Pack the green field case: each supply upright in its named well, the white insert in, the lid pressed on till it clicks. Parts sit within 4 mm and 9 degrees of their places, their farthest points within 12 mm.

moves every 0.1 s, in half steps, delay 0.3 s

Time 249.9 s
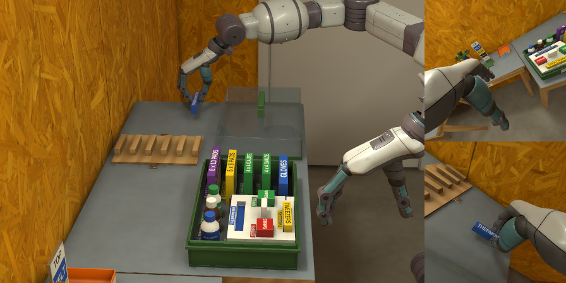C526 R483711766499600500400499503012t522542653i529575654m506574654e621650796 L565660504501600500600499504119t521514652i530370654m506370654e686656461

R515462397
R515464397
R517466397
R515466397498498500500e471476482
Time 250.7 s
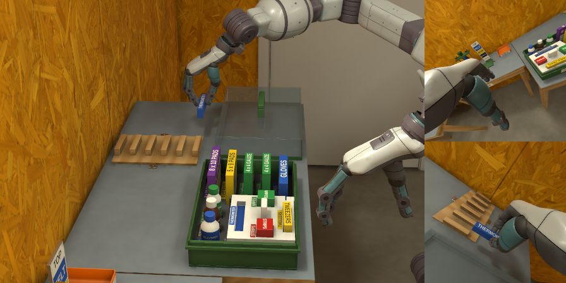C526 R490696724499600500400499503012t522542653i529575654m506574654e613642791 L565660504501600500600499504119t521514652i530370654m506370654e685656461

R515476395
R517478393e451470459
R517478395e449470454
R517478393e447472450
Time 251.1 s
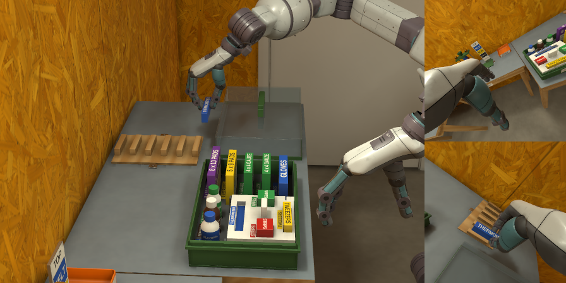C526 R494690701499600500400499503012t522542653i529575654m506574654e604636785 L566660504501600500600499504119t521514652i530370654m506370654e685656461

R515482393e448470446
R515484393e446470440
R517484393e448470438
R517488393e448472434
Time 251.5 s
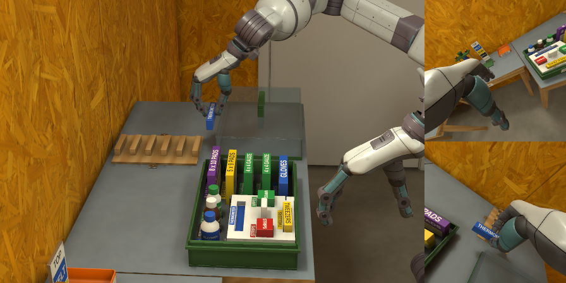C526 R497686679499600500400499503012t522542653i529575654m506574654e593630775 L566660504501600500600499504119t521514652i530370654m506370654e685656461

R517488393e449472428
R515490393e449476424
R515494393e451478421
R517496391e454478417
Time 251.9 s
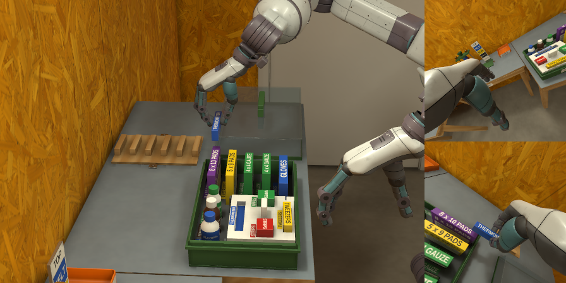C526 R501683655499600500400499503012t522542653i529575654m506574654e582624762 L566660504501600500600499504119t521514652i530370654m506370654e685656461

R517496391e456484415
R517498393t500517495m500494498e460484413
R517504393e462486409
R515504391498500502500e464490405
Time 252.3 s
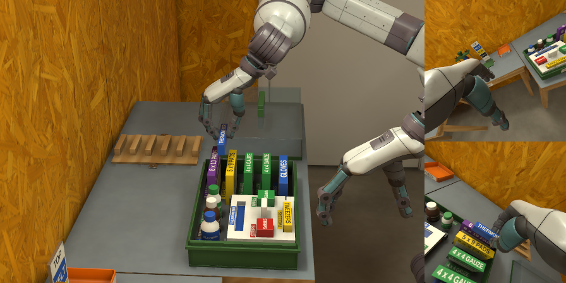C526 R505682632499600500400499503012t522542653i529575654m506574654e571618744 L565660504501600500600499504119t521514652i530370654m506370654e685656461

R517508391e468492404
R517514393e471498400
R517518397e474504404
R514526407e478510412
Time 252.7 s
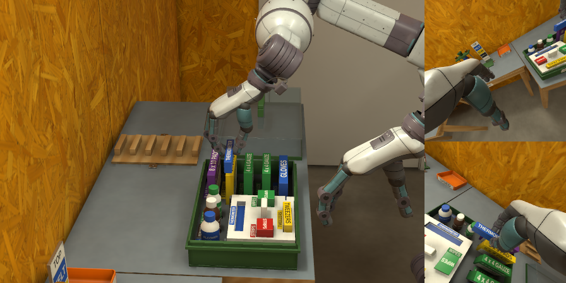C526 R509682609499600499400499503012t521542653i529575654m505574655e563615724 L566660504501600500600499504119t521514652i530370654m506370654e685656461

R511532421e481516423
R510538441e486516439
R507544460
R503538478
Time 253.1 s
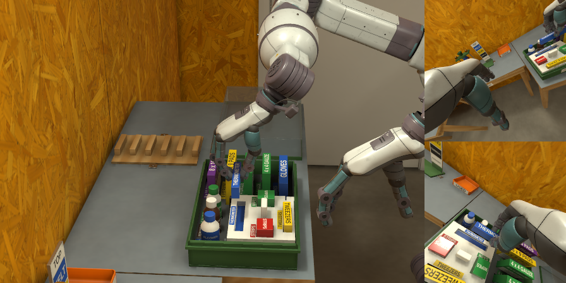C526 R512687587499600499400499503012t521542653i529575654m505574655e557616704 L565660503501600500600499504119t521514652i530370654m506370654e685656461

R501530492
R500520498
R502514500
R502508500
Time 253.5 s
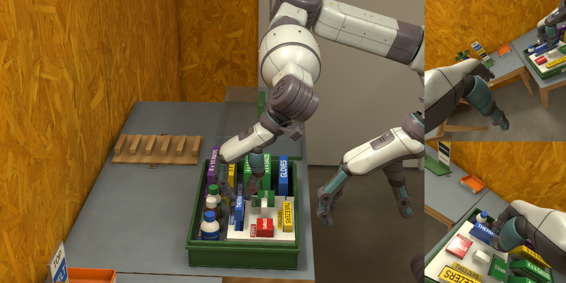C526 R514695580499600499400499503012t521542653i529575654m505574655e555620694 L565660503501600500600499504119t521514652i530370654m506370654e685656461

R500504500
hold
hold
hold
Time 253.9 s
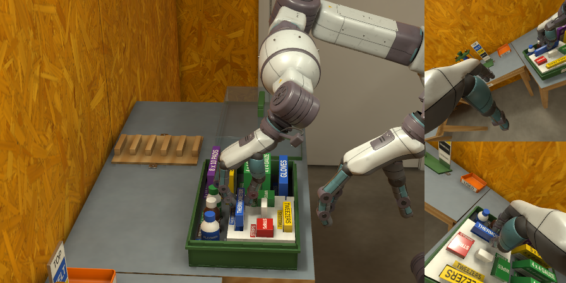C526 R514698579499600499400499503012t521542653i529575654m505574655e554622694 L566660503501600500600499504119t521514652i530370654m506370654e685656461

R500506500502500502500
R500512500504502502500
R500514498
R500514498
R500510500
R500506502e500498496
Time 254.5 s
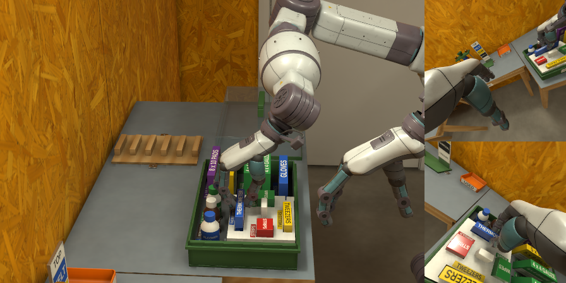C526 R514700580498600500400498503012t521542653i529575654m505574655e554623693 L566660504501600500600499504119t521514652i530370654m506370654e685656461

Re502492496
hold
hold
R500500500
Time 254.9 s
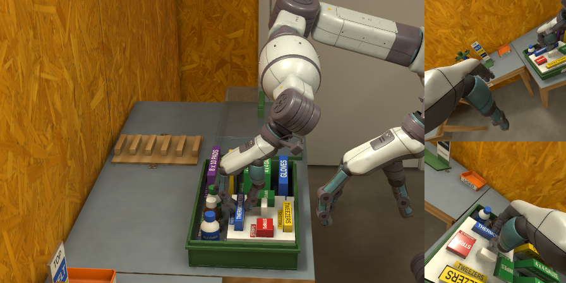C526 R514702579498600501400497504012t521542653i529575654m505574655e554623692 L565660504501600500600499504119t521514652i530370654m506370654e685656461

R500502500t500513496i500492498m501494498
R500506500t500504499i500497499m500498499
R500510500t500499500i500501500m500501500
hold
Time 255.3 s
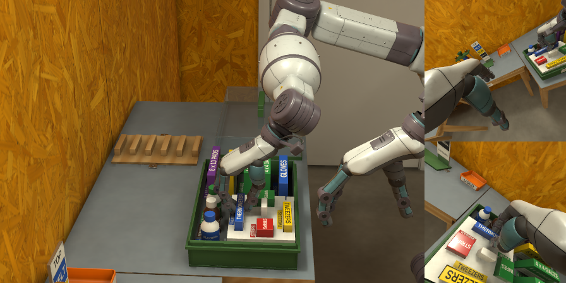C526 R514702579498600501400498504012t521542653i529575654m505574655e554623692 L566660503501600500600499504119t521514652i530370654m506370654e685656461

Ri500501500m500501500
R502500500t500499500i500501500m500501500
Rt500497500i500503500m500503500
Rm500503500
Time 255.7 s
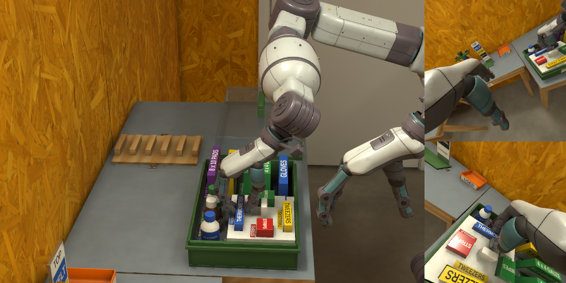C526 R514703579498600501400497504016t521540653i529577654m505576655e554624692 L565660504501600500600499504119t521514652i530370654m506370654e685656461

hold
Rm500502500
R500490502
R500476504
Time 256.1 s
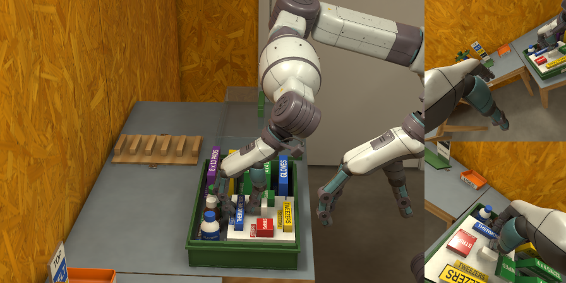C526 R514703579498600500400497504022t521537653i529579654m505579655e554624692 L566660504501600500600499504119t521514652i530370654m506370654e685656461

R503458516
R506448532t500498500i500501500m501501499
R508444559t500497500i500503500m501503499e518466559
R512452583500502500500e525464582
R513466599m500502500e526478594
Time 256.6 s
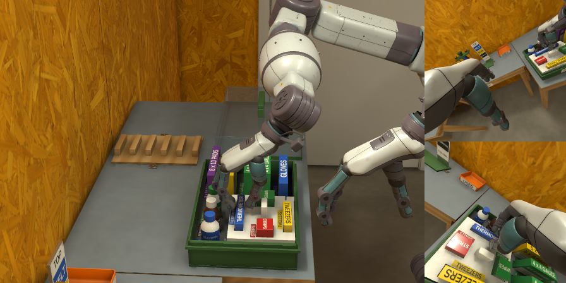C526 R514699581498600501400498504022t521537653i529580654m505580655e554622694 L565660503501600500600499504119t521514652i530370654m506370654e685656461

R515478605500502498500e527492602
R515488607e531498604
R515494607e535502603
R515498605500502498500e541500601
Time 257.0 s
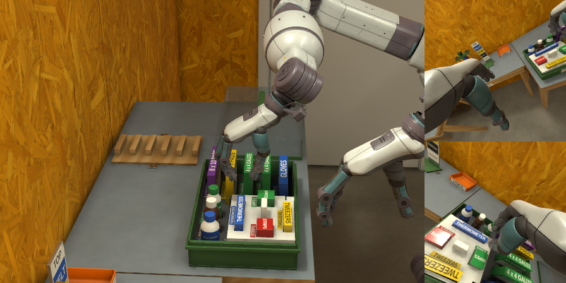C526 R516689594497600500400497504028t521534653i529582654m506583654e559615710 L566660503501600501600499504119t521514652i530370654m506370654e685656461

R515496605
R517496605
R515496607502502498500e554512596
R515498605e554528596
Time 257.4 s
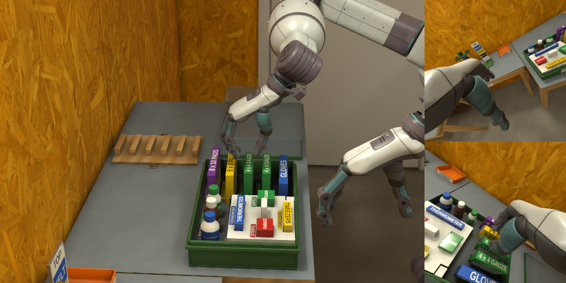C526 R519687620497600500400497505028t521534653i529583654m506583654e567615733 L565660504501600501600499504119t521514652i530370654m506370654e685656461

R515496605500502498500e556550598
R515498607e564546595
R515498607500502498500e572534589
R517496605e579526582
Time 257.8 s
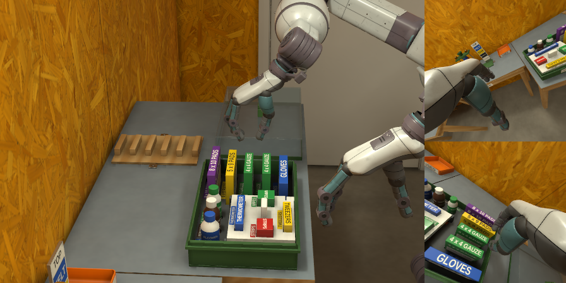C526 R523686643497600500400497506028t521534653i529583654m506583654e578620754 L566660504501600501600499504119t521514652i530370654m506370654e685656461

R517496605e583530578
R515496605500502498500
R515498605e582554568
R515498605e584556562
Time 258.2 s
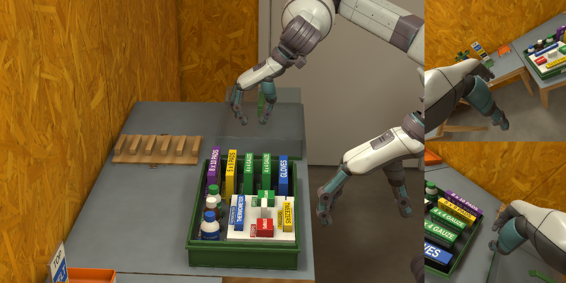C526 R526685666498600500400498508028t521534653i529583654m506583654e593628774 L565660504501600501600499504119t521514652i530370654m506370654e685656461

R515498607500502500500e591542554
R515496605e595536551
R517496605500502500500e591534540
R515500607e594532536
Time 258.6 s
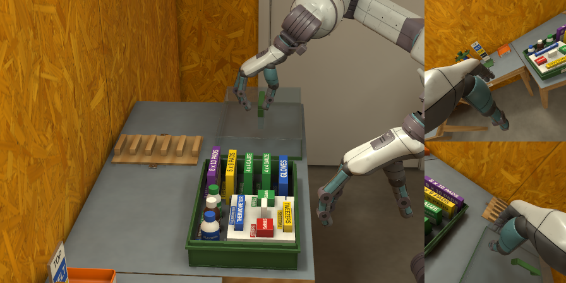C526 R529684689499600499400499508028t521534653i529583654m506583654e612638790 L566660504501600501600499504119t521514652i530370654m506370654e685656461

R515504605500502498500e586536530
R514508595
R512512583
R510516565502502500500
